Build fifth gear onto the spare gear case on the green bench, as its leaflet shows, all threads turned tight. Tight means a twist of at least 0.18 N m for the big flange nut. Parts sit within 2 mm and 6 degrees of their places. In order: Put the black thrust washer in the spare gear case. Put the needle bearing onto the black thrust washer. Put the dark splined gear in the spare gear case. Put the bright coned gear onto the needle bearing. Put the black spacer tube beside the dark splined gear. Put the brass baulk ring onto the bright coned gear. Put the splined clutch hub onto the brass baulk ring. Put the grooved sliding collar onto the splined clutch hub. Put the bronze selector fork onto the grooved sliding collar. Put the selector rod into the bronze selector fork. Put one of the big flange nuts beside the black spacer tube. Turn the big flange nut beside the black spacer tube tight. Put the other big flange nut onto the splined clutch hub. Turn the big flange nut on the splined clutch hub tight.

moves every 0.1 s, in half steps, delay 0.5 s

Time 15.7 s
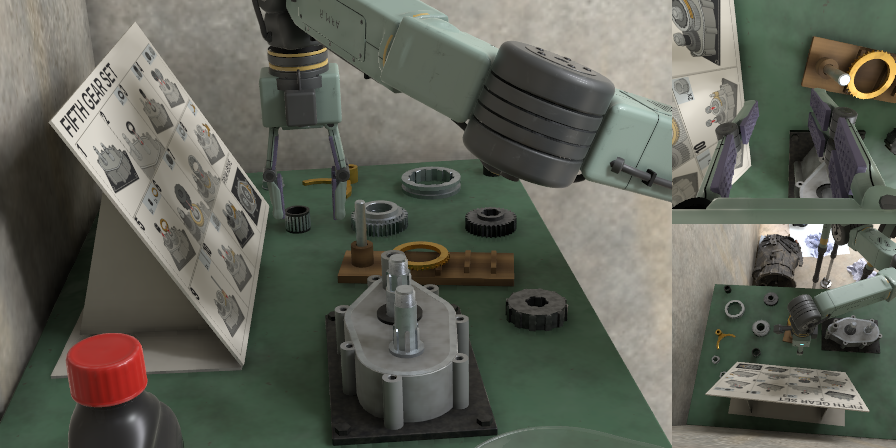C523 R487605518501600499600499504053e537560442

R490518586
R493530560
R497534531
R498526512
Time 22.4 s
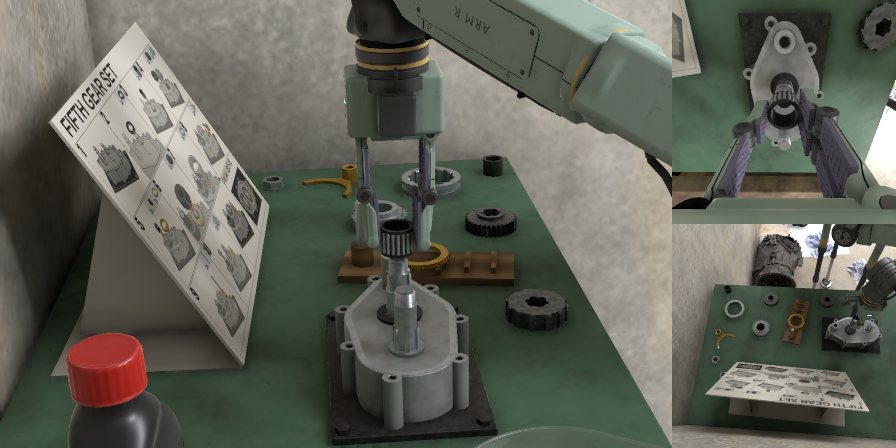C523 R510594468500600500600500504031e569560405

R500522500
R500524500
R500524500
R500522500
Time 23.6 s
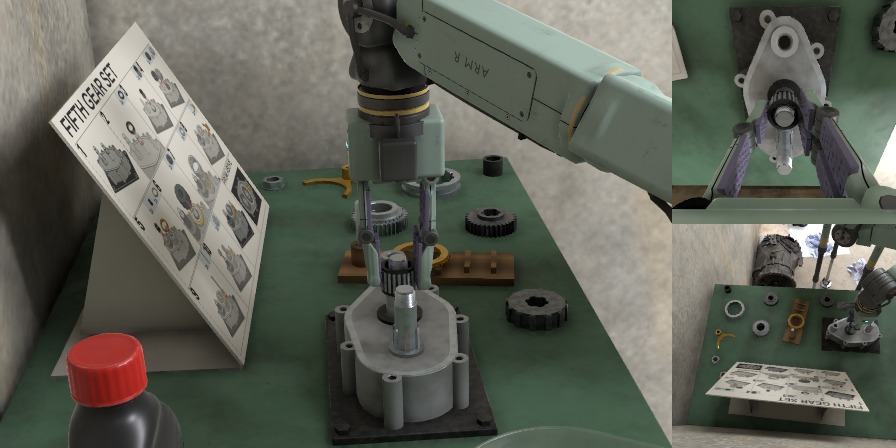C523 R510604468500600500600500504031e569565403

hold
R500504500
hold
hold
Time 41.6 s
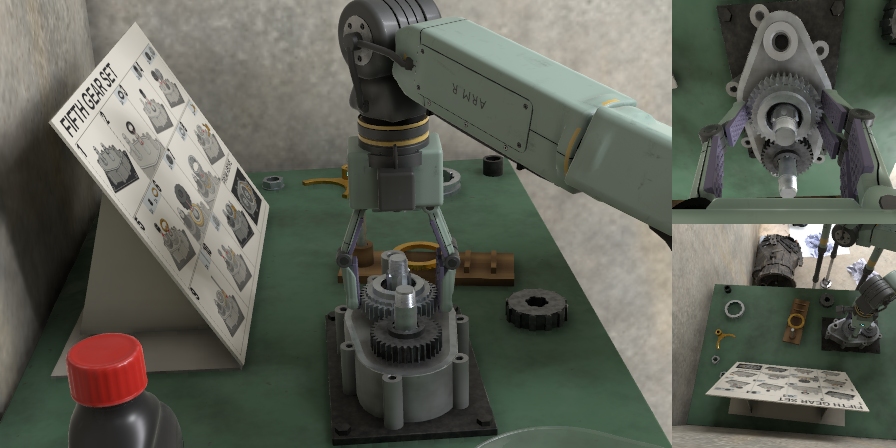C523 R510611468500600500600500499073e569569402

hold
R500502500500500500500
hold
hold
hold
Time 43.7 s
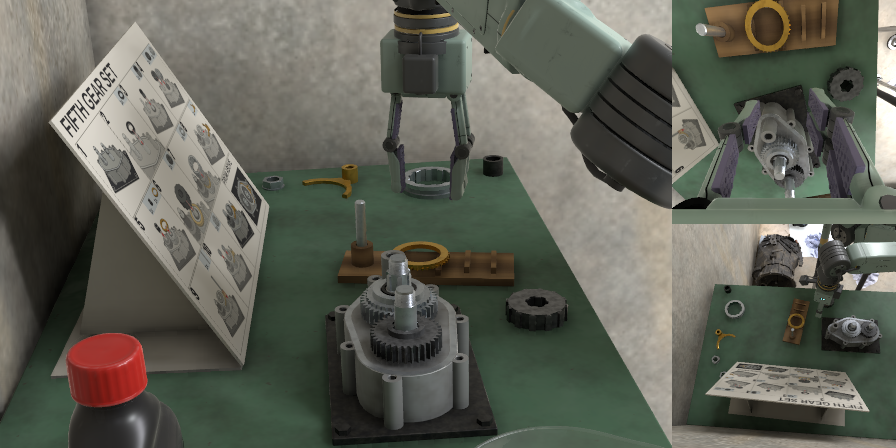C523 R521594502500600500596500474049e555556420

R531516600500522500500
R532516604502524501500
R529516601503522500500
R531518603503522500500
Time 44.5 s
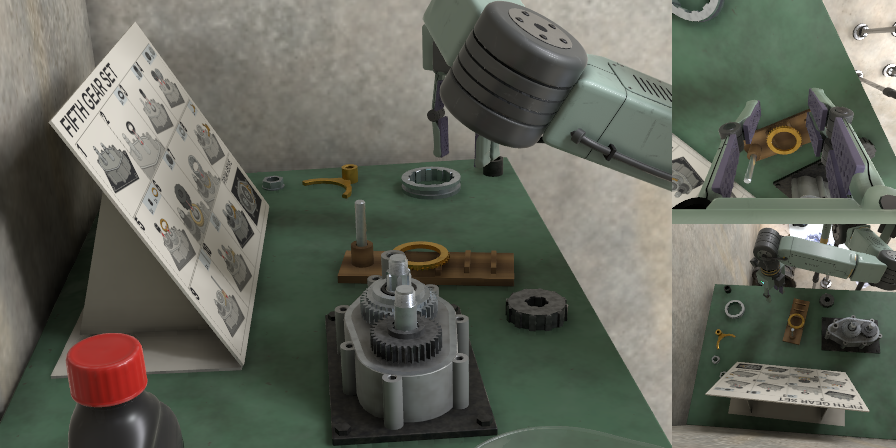C523 R535601547500600499582500442049e534556456

R528516600502522501500
R531518603502524501500
R527522589502520501500
R518530565502514501500
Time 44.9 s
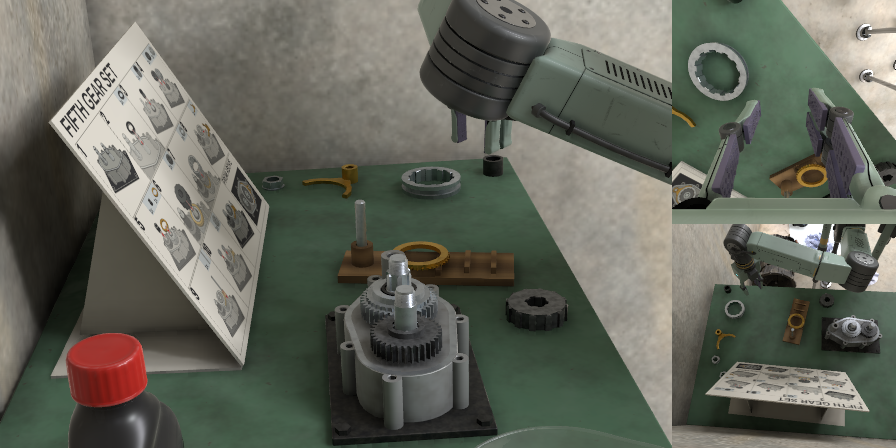C523 R542605570500600499571500429049e531557478

R509534539503508500500
R501530517503504500500
R499518502
R500508500500500500500
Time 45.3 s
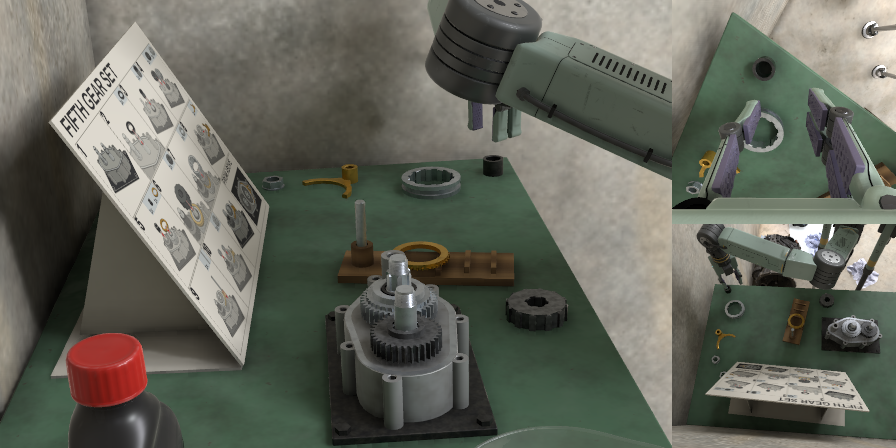C523 R549609592500600499557499418049e534560501

hold
R498502499
hold
R500500500
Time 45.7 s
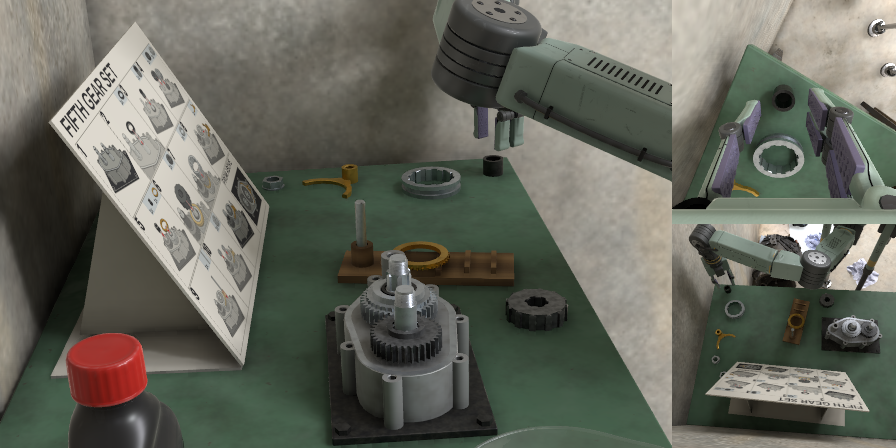C523 R551616600500600500553500415049e536564511

hold
R500512500
R497532500
R497542500
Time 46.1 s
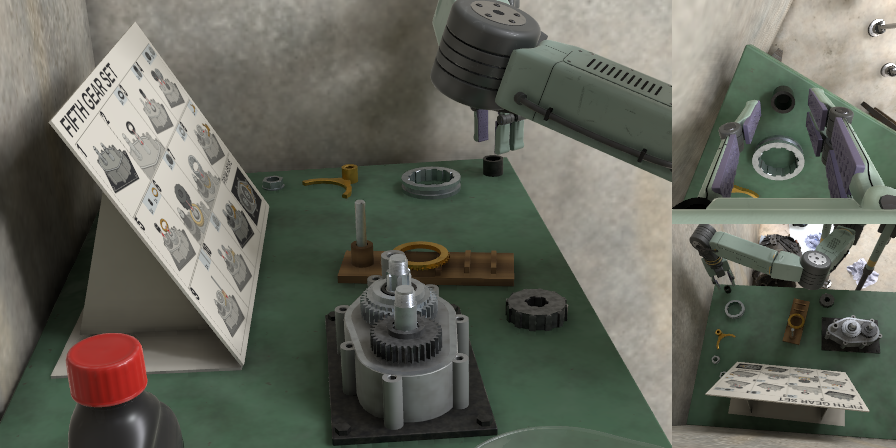C523 R551617599500600500553500415049e536565511

R498534499
R500520500500500500471
R500508500
hold
hold
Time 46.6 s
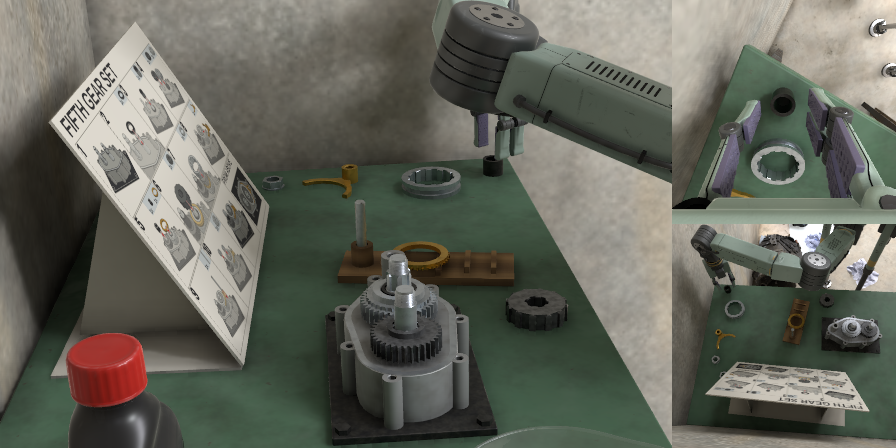C523 R551620599500600500553500415049e535566511

hold
hold
hold
R493472478500496500500
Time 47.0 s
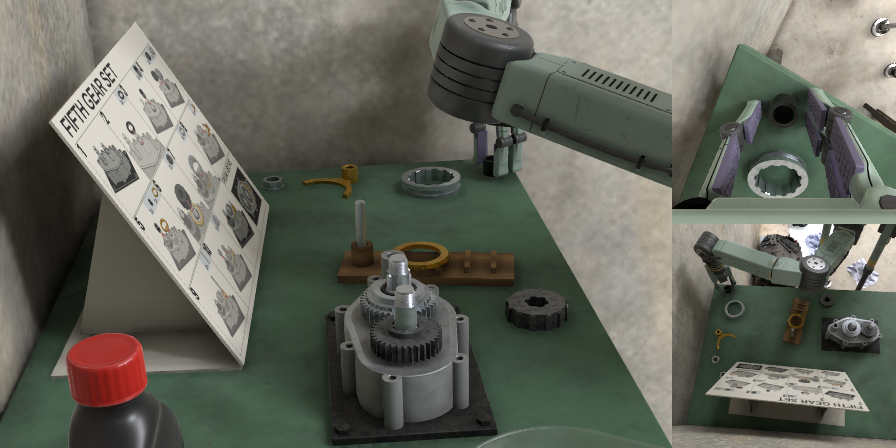C523 R550625599500600500553500415045e534569510

R486446451500490500500
R481450426503484500490
R476470408500482500500
R472480397498480499500
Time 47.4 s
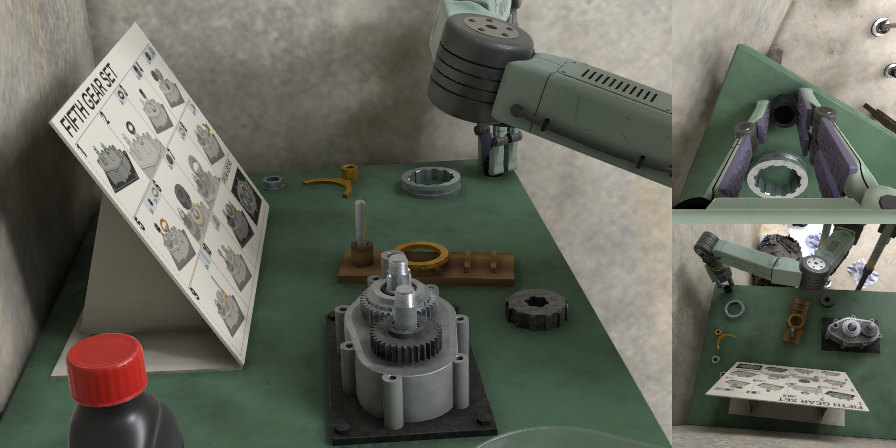C523 R550625599500600500553500415028e534569510

R472480397498478499500
R473478396498478499500
R472480394498480499500
R472480394498480499500
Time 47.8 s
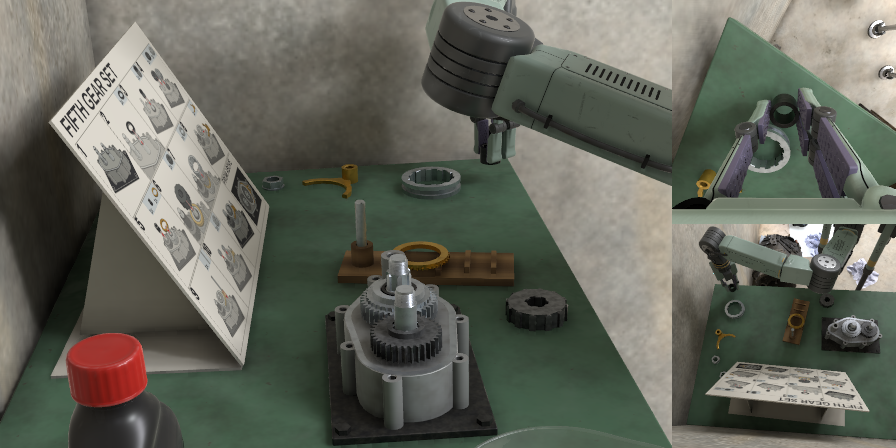C523 R548617590499600501559501419027e532564500

R472480400498478499500
R472480397497478500500
R472478397497480500500
R474478399498480499500
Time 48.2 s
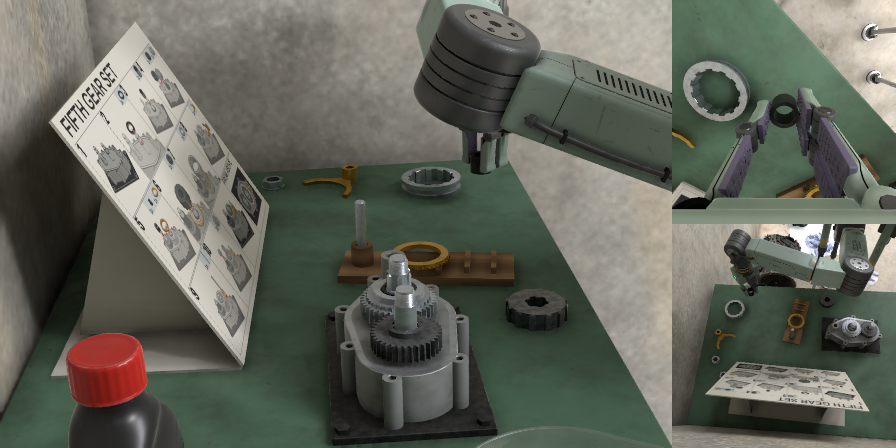C523 R542612568499600501571501429027e530560478

R472480397498478499500
R471480396498478499500
R472480397498480499500
R472478397498480499500
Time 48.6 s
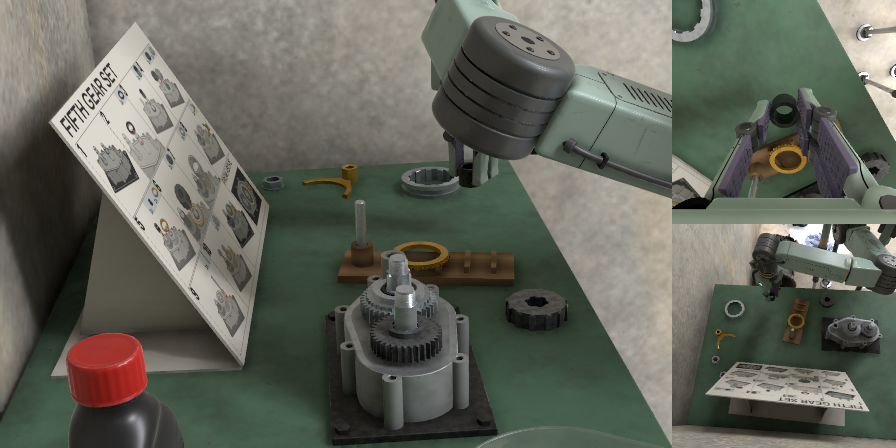C523 R535608545499600501581501442027e533559454

R472478397498478499500
R471480399498478499500
R471480399500480500500
R472478400499480502500
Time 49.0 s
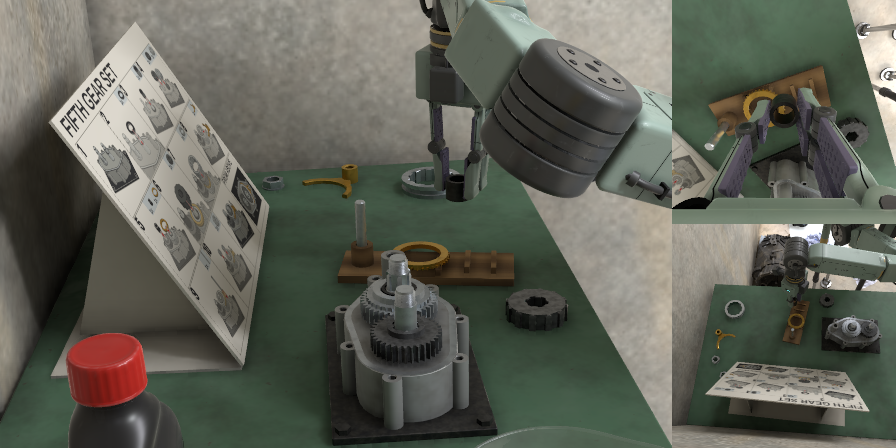C523 R529603522499600501589501455027e542560434

R472478400497478500500e557494454
R472480397498478499500e571472460
R474480399498480499500e567474468
R472478400499480502500
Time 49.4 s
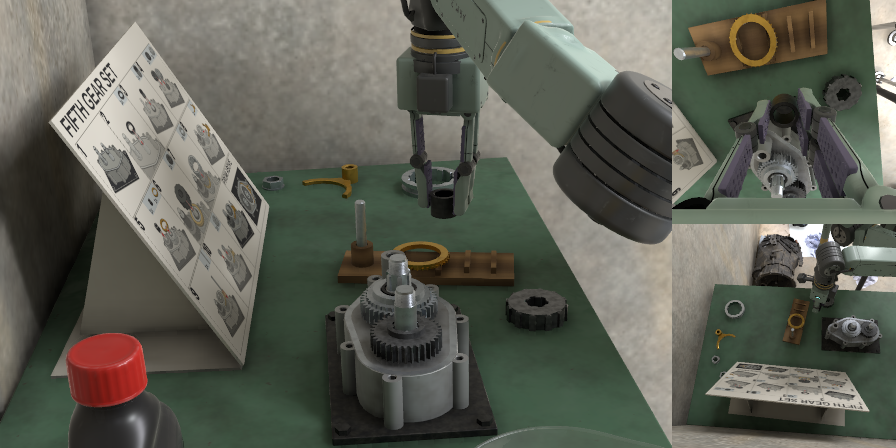C523 R523598500500600501596500471027e553562417

R473482403499480502500
R477496420499484502500
R483510440500488500500
R490520468498492499500
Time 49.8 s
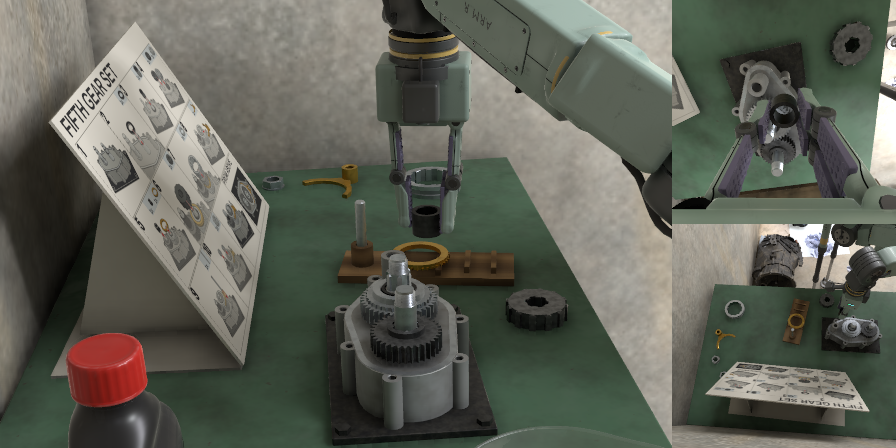C523 R517594477500600501599500486027e567561406

R496520489
R500514500
R500506500
hold
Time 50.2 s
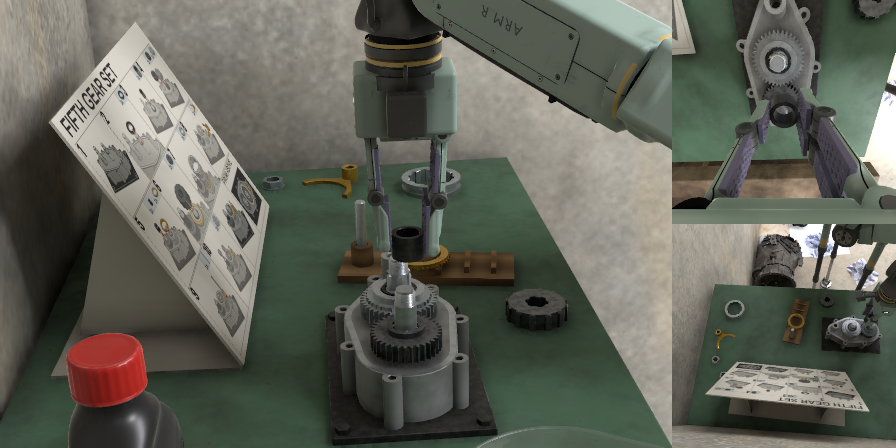C523 R511591456500600501600500500027e576561401

hold
hold
R502504501
R503510503
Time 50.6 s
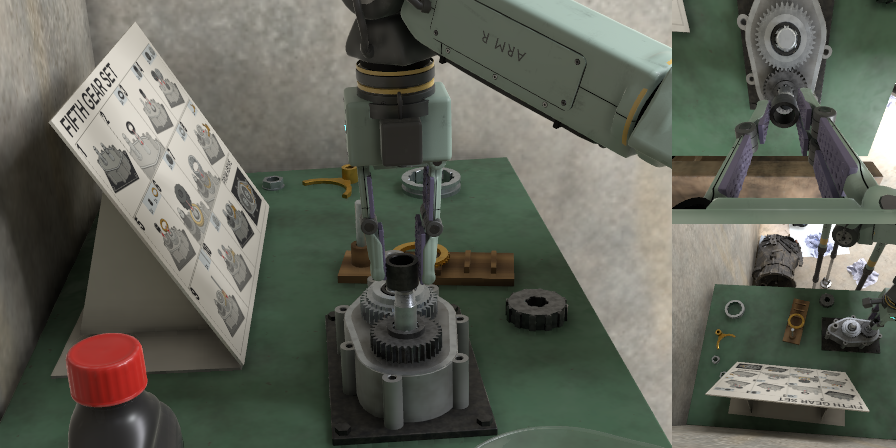C523 R510594452500600500600500504027e577564399

R502518501
R502522501
R500522500e510500495
R500522500e514492496
R500524500e515490497
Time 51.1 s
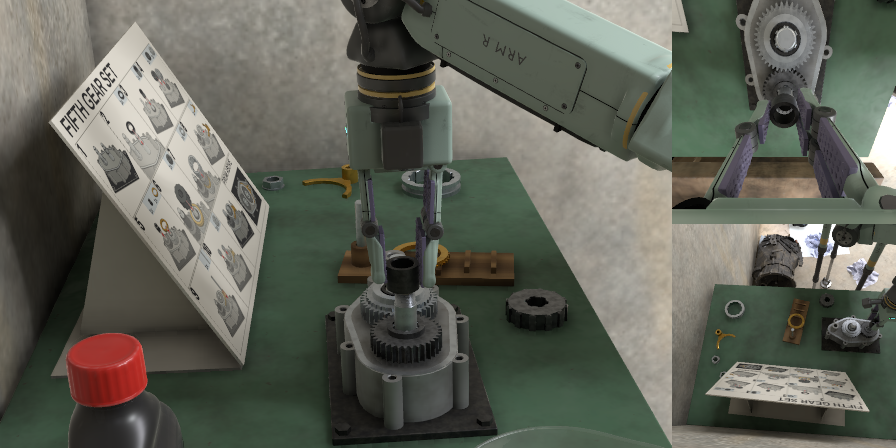C523 R510595452500600500600500504027e577564399

R500524500e513492498
R500516500e507496498
R500512500
hold
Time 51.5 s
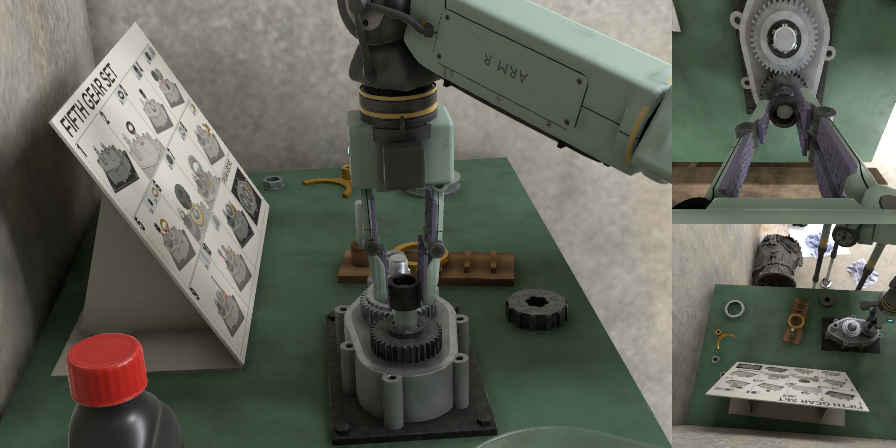C523 R511600452500600500600500504027e578565398

R500504500
hold
hold
R500506500499500502515
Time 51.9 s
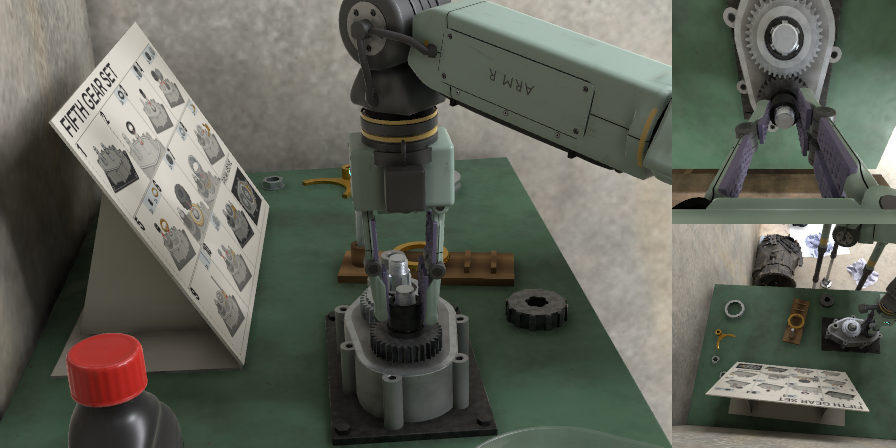C523 R511604452500600500600500504027e580563398

hold
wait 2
R500498500
hold
R497488513500494500540
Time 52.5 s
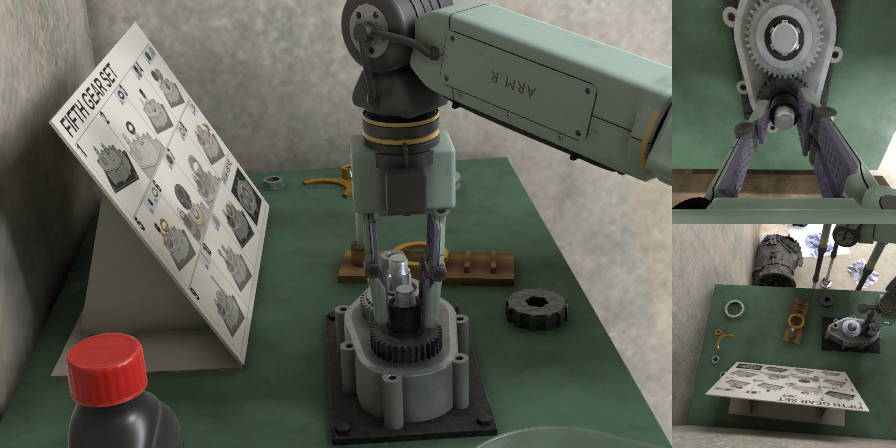C523 R511605452499600500600501504031e581564398

R494466535500482500540
R492466559500468500540
R487486583500454500537e445486534
R485504598501446498500e432500539
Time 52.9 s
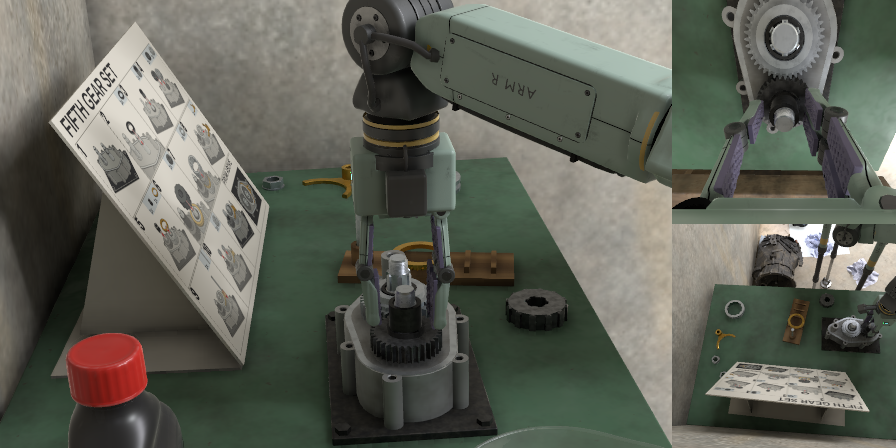C523 R511605452499600500600501504042e581564398

R486510599503444500500e430508542
R495510601502442501500e440496546
R502510602502442501500e449482551
R511510601500442500500e449490551
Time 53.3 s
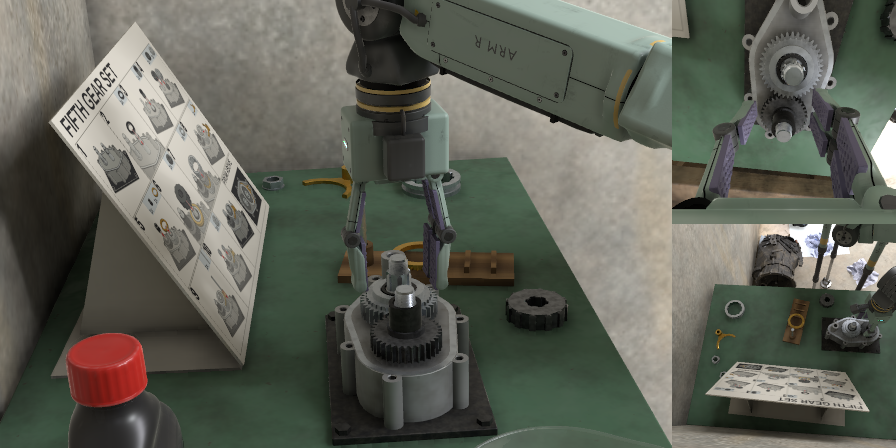C523 R509600462499600500598501522061e577559402

R520510596502442501500e453496549
R529510596502442501500e453504549
R534508595502442501500e450512552
R535518588503446500500e454514550
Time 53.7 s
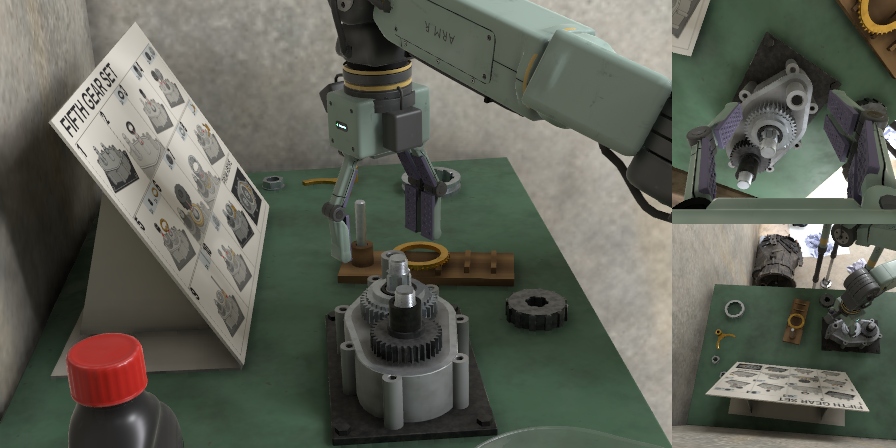C523 R507602484500600500579500561086e562558411

R533536575501450498500e462510544
R523546554500464500500e466526531
R512550532502482501500e471542515
R504540511
